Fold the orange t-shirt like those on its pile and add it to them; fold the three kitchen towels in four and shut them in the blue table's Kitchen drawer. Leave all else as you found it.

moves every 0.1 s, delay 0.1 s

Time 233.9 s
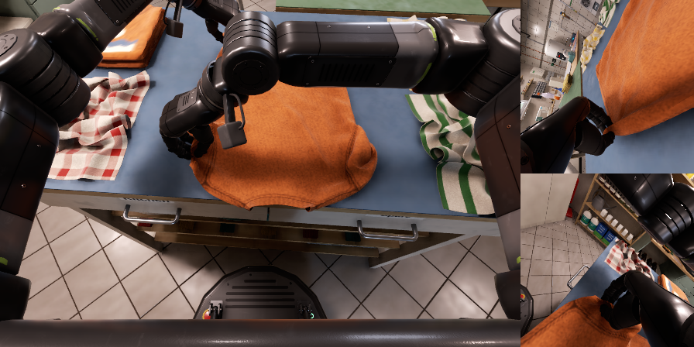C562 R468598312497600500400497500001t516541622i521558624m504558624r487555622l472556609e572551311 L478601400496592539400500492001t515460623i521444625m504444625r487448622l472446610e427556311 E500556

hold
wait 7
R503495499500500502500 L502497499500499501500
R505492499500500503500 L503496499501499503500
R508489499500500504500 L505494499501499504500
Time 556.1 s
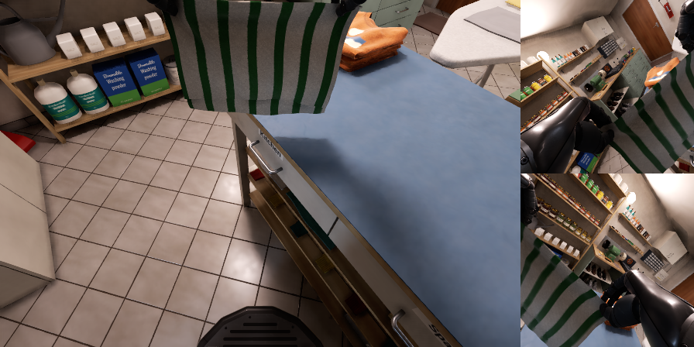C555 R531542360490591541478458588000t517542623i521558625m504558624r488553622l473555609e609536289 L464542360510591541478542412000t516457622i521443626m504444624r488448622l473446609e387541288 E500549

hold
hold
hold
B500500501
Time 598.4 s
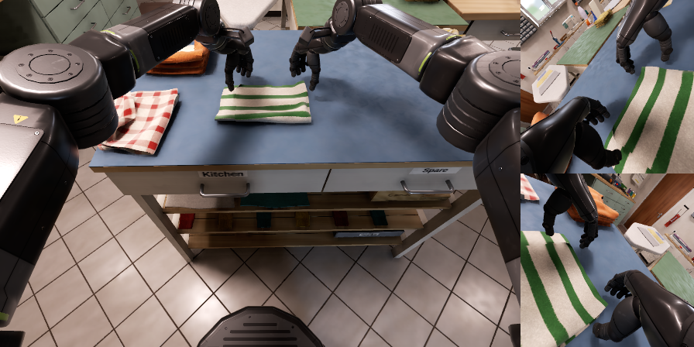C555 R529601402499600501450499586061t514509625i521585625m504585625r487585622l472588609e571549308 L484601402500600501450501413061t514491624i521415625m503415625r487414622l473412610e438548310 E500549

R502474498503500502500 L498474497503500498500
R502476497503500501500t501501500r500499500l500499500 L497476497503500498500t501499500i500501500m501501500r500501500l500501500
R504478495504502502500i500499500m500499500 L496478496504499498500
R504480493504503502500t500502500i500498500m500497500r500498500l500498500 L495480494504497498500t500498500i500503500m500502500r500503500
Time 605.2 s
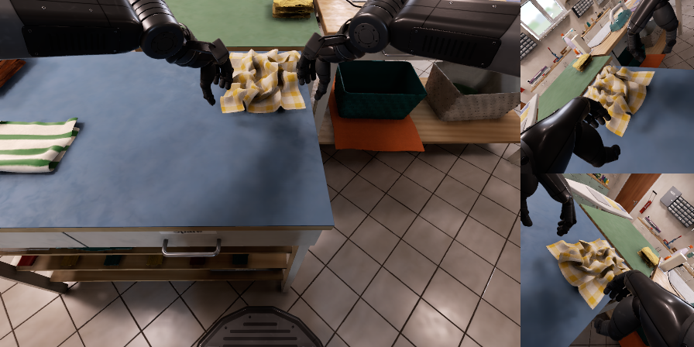C555 R528595378499600501456499590046t515516624i521577625m504577625r488578622l472580609e593535299 L475595374501600501454502411047t515484624i521423625m504422625r487422622l473420610e409526298 E500549

R492517504492498496500 L503517502492503504500
R496515501 L502515501495502503500
R499513500498499499500 L501513500
R501512499 L500512499
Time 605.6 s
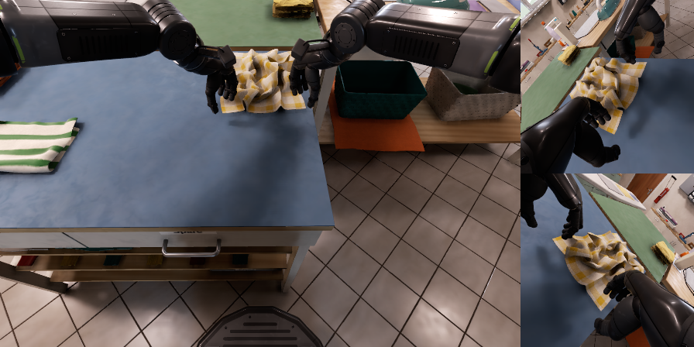C555 R526602379503600494454507589046t515516624i521577625m504577625r488578622l472580609e588539302 L476602374497600494452493413047t515484624i521423625m504422625r487422622l473420610e412530301 E500549

R500510500 L500511499
R499511500 L500511500
R500509500 L500509500
R500507499 L499507500
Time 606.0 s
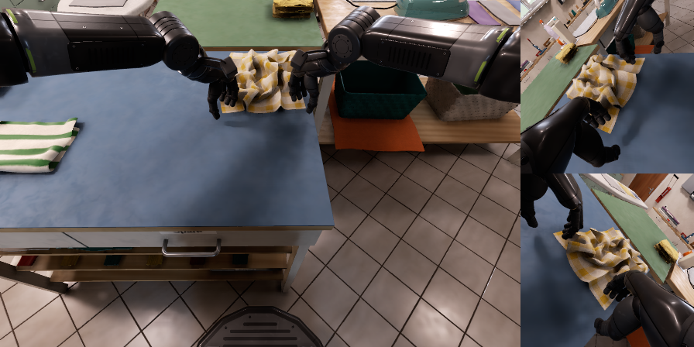C555 R526606380503600493454507589046t515516624i521577625m504577625r488578622l472580609e587541303 L476606374497600494452493413047t515484624i521423625m504422625r487422622l473420610e413533302 E500549

R500504499 L499505499
R500502499
R500500499
L500500499
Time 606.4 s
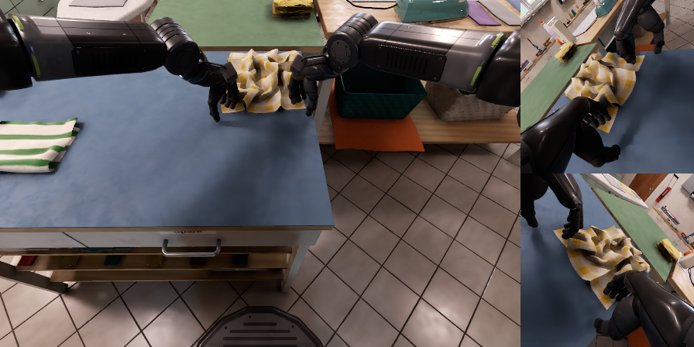C555 R526608380503600494454507589046t515516624i521577625m504577625r488578622l472580609e587542303 L476608375497600494452494413047t515484624i521422625m504423625r487422622l473420610e413534303 E500549

Le505498502
hold
hold
hold
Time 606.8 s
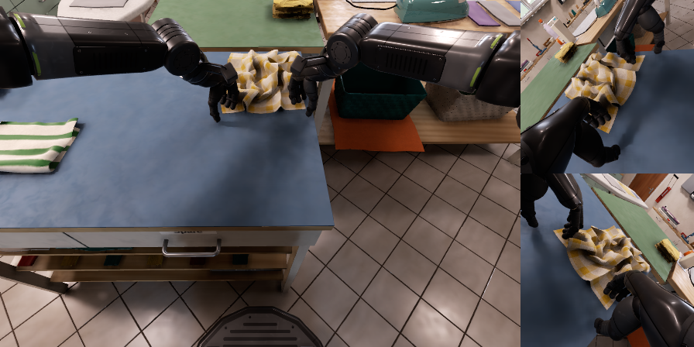C555 R526608380503600494454507589046t515516624i521577625m504577625r488578622l472580609e587542303 L476608375497600494452494413046t515484624i521423625m504423625r487422622l473420610e413533303 E500549

Lm499500500
hold
R500500498 L499500498i499500501
R500500496 L498501496
R499500493e501496499 L496501494
R499500490 L494501491m501500500
R498500485 L490501488i500502500
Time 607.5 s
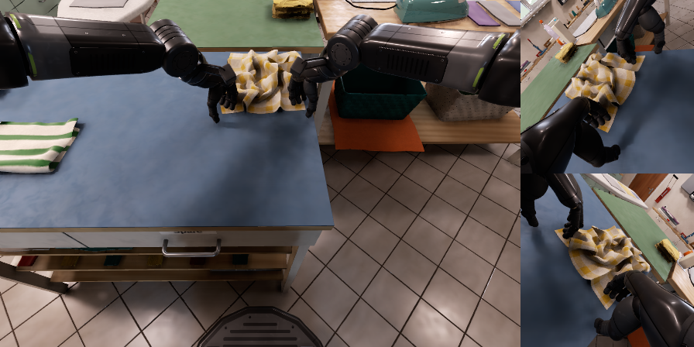C555 R526608378503600494454507589046t515516624i521578625m504577625r488578622l472580609e588541303 L475608373497600495452494413047t515484624i520421626m503423625r487422622l473420610e411532302 E500549

R497500481 L487501485
R497500477 L484501482
R496500475i500499500 L483501480i500503499
R497500473 L482501479e479501489
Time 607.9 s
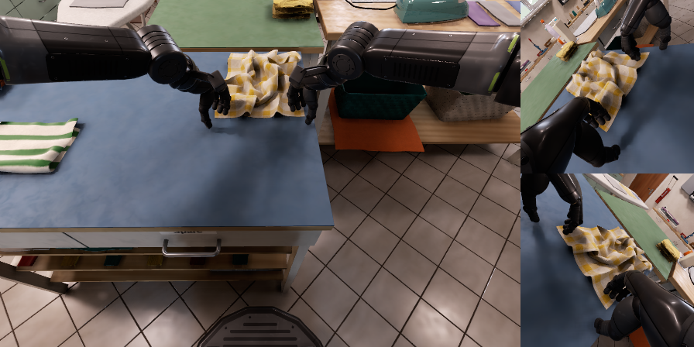C555 R525608370503600494454506589046t515516624i521578625m504577625r488578622l472580609e592539300 L470608368497600495452494413046t515484624i520422626m504423625r487422622l473420610e405530298 E500549

R496500472e508491494 L482501478e476505487
R497500474 L483500478i501501500e477505487
R497500475 L484500479
R497500476 L485500480i501500500
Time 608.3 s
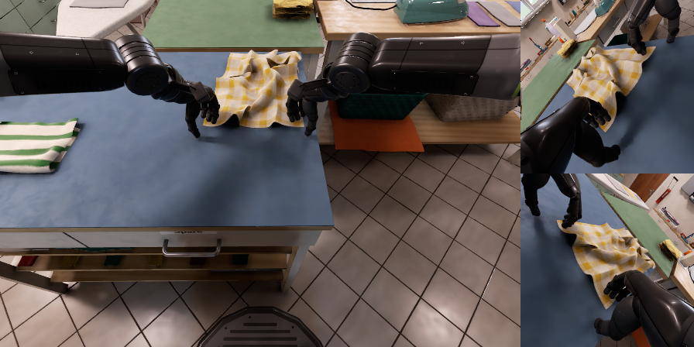C555 R524608361503600494454506589046t515516624i521578625m504577625r488578622l472580609e596536298 L463608360497600495452494413046t515484624i521424625m504423625r487422622l473420610e396531293 E500549

R498500477 L487500480
R498500478i500498500 L488500480
R499500479 L489500480
R499500479 L489500480i499500500m499499500
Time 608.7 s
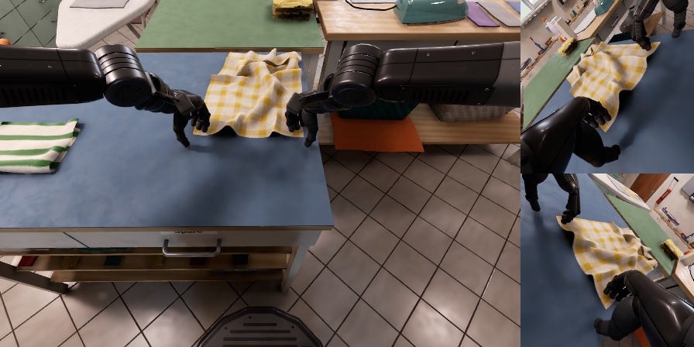C555 R523608353503600494454506589046t515516624i521577625m504577625r488578622l472580609e599535296 L458608353497600495452494413046t515484624i522423625m504423625r487422622l473420610e390531288 E500549

R499500479i501499500 L489500479
R498500479 L490500479m499499500e483509486
R499500479e504495496 L490500479m500500501
R499500479e504495496 L490500479
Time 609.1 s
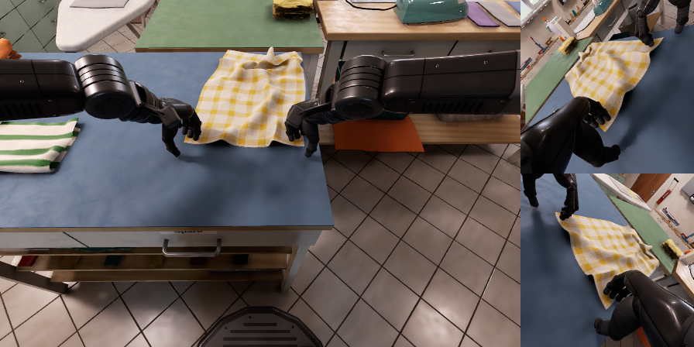C555 R522608345503600494454506589046t515516624i521577625m504577625r488578622l472580609e601534294 L454608345497600495452494413047t515484624i521422625m503422625r487422622l473420610e383533282 E500549

R499500481 L491500480i500501501
R500500487 L494501486
hold
Lm501501500
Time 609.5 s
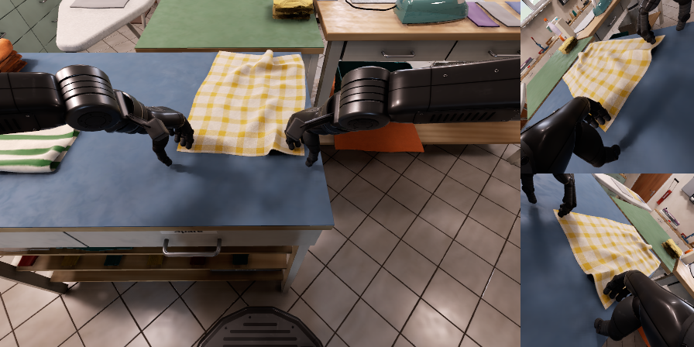C555 R522608340503600494454507589046t515516624i522577625m504577625r488578622l472580609e602533293 L452608341497600495452494413047t515484624i521422626m504422626r487422622l473420610e380534279 E500549

R500500500i499500500 L500501499i501501499
hold
Lm500501500 B496500500
B486500500
B471501500
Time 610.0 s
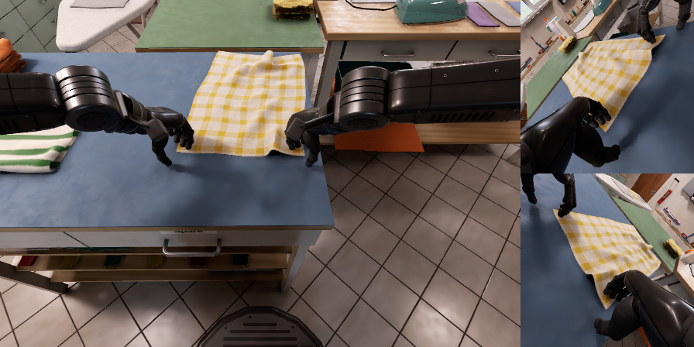C555 R522608340503600494454507589046t515516624i521577625m504577625r488578622l472580609e602533291 L452608340497600495452494413046t515484624i522423625m504423625r487422622l473420610e380534276 E500549

B457502500
Rm500501501 Li499501500 B446502500
B439502500
B438502501
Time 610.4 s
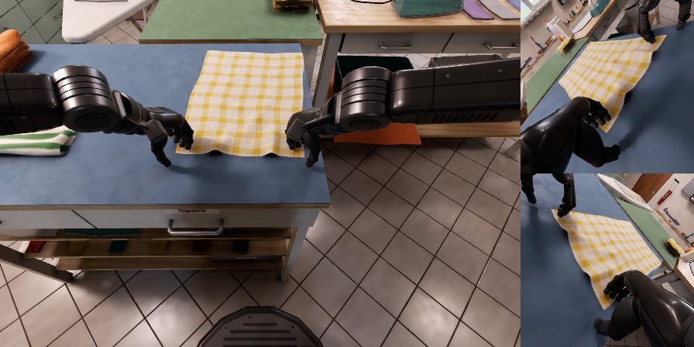C555 R522608339503600494454507589046t515516624i520578625m504578625r488578622l472580609e603533289 L452608339497600495452494413046t515484624i521423625m504423625r487422622l473420610e380534274 E500549

Rm500499500 B442502501
B450502500
Li500499500 B461501500
B477501500
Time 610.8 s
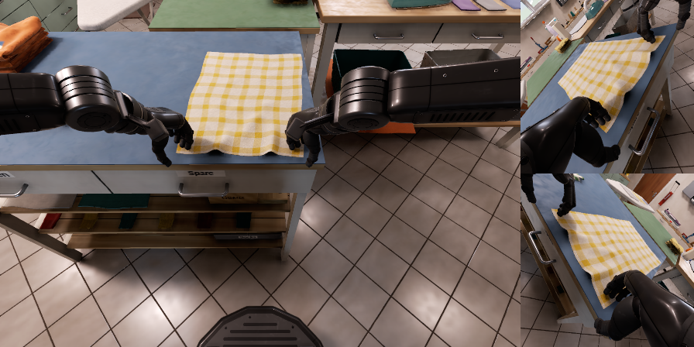C555 R522608340503600494454507589046t515516624i521577625m504577625r488578622l472580609e602534293 L452608341497600494452494413046t515484624i521423625m504423625r487422622l473420610e380534278 E500549

hold
hold
hold
Lm500498500
